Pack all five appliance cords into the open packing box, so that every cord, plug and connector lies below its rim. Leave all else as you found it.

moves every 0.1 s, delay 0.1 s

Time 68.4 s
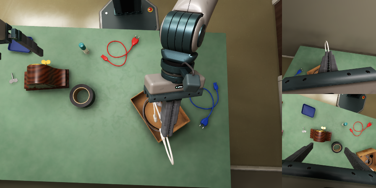C582 R400637301500600500600500508128e363587376 L517620237496565425404478485003e551595365

hold
hold
hold
hold
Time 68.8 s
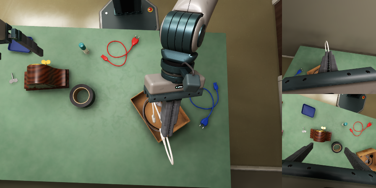C582 R400637301500600500600500508128e363587376 L517620237496565425404478485003e551595365

hold
hold
hold
hold
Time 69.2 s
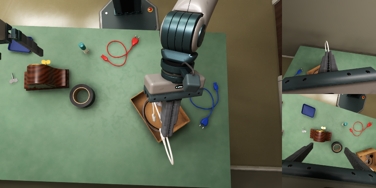C582 R400637301500600500600500508128e363587376 L517620237496565425404478485003e551595365

hold
hold
hold
hold
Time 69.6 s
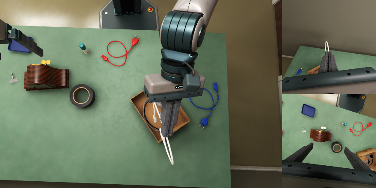C582 R400637301500600500600500508128e363587376 L517620237496565425404478485003e551595365

hold
hold
hold
hold
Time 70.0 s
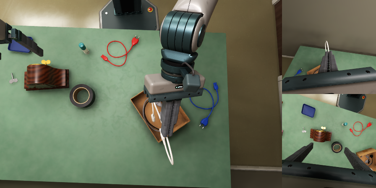C582 R400637301500600500600500508128e363587376 L517620237496565425404478485003e551595365

hold
hold
hold
hold
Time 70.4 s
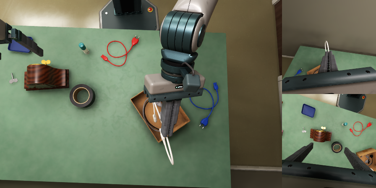C582 R400637301500600500600500508128e363587376 L517620237496565425404478485003e551595365

hold
hold
hold
hold
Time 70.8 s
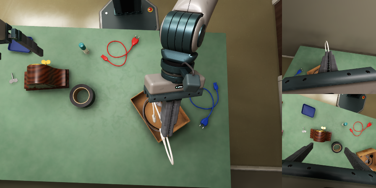C582 R400637301500600500600500508128e363587376 L517620237496565425404478485003e551595365

hold
hold
hold
L501508502
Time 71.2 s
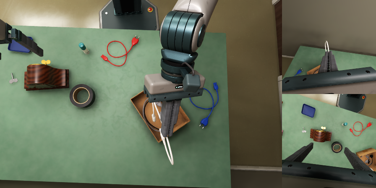C582 R400637301500600500600500508128e363587376 L517620237496565425404478485003e551595365

L501519502501500500500
L501535502503500500500e504512495
L501547502504500500500e505516493
L502557502505500500500e506521491
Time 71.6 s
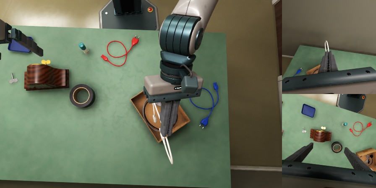C582 R400637301500600500600500508128e363587376 L517626237496567425404478485003e553597365

L501563503506500500500e506525491
L503565508506501499500
L505565514506503498500
L508562523506505496500
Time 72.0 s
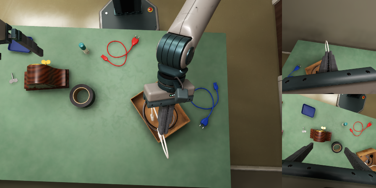C582 R399637301500600500600500508128e363588376 L517645238497571429403479484003e557603363

L510560530507507494500
L512559532507508493500
L513560531507509492500
L513561526507510492500
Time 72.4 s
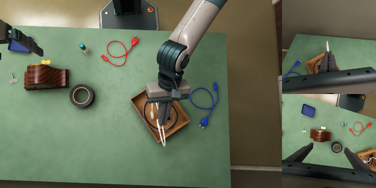C582 R400637301500600500600500508128e363588377 L520664245497575434401486490003e566606364

L514562521508510492500e513522496
L513561515508510492500
L513559510507509493500
L512555504506509493500
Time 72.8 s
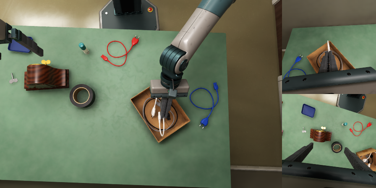C582 R400637301500600500600500508128e363587376 L524683251497581441400496499003e570612363

L512552500506509494500
L512550495505509494500
L512548492505508494500
L514544489505508495500
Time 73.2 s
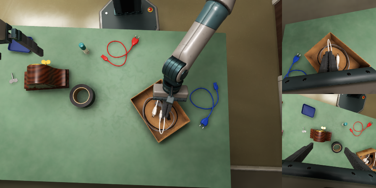C582 R400637301500600500600500508128e363587376 L527699251497584446400502509003e569623359

L517539489504507495500
L522530491503505497500
L525523494502503498500
L526514496
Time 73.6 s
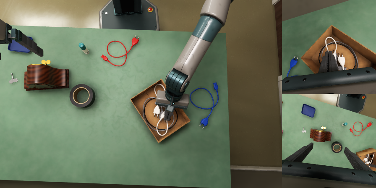C582 R400637301500600500600500508128e363587376 L532712247497587451402506516003e567633357

R501498502 L524509498501500500526
hold
L508502501
hold
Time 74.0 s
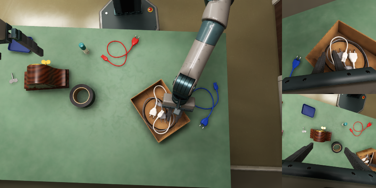C582 R400637301500600500600500508128e363587377 L539715246497588452402506517029e568635357

L500499502
hold
hold
hold
hold
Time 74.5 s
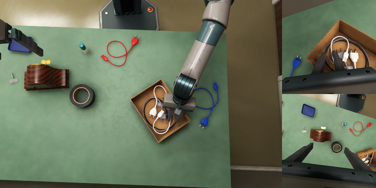C582 R400637301500600500600500508128e363587376 L539715246497588452402506517029e569635357

L500488501
L500475501
L501455502
L502442504500501500500
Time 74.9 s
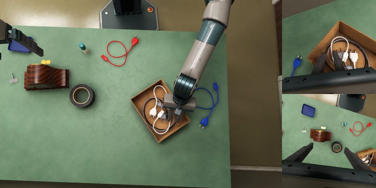C582 R400637301500600500600500508128e363587376 L539711246497588452402506517029e569633358

L509437512501505499500
L516443522503511498500
L528460535508522496500
L538478546512533494500
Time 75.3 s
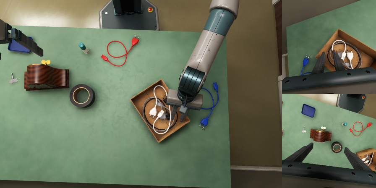C582 R399637301500600500600500508128e363587376 L541694249496588453403507523029e575623362

L547493557515541492500e541501520
L552501563516546492503e540504520
L553505565517548492500
L550508562517547492500
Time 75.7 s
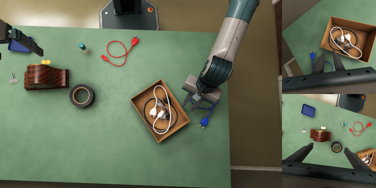C582 R400637301500600500600500508128e363587376 L555691265488595470421509560032e589622369

L544515555515542493500
L537523546513535494500
L529536535509523496500
L521545526
